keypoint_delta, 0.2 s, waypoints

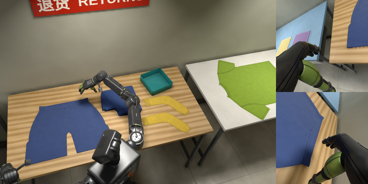R -276 1510 1238, -6 98 17, -98 -2 -18, 96, tips 15 -12 123, 21 106 124, 4 106 125, -13 107 122, -28 104 102. L -606 1440 540, 0 100 0, 74 0 -67, 96, tips 15 12 123, 21 -106 124, 4 -106 125, -13 -107 122, -28 -104 102. Base. Camera 1673, 6 77 64, 100 -8 0

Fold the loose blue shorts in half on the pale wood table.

R499504501t500503501i500498501m500499500r500499500l500499501 L516500518494500494506501506t500497501i500502500m500501500r500501500l500501500 B500500500
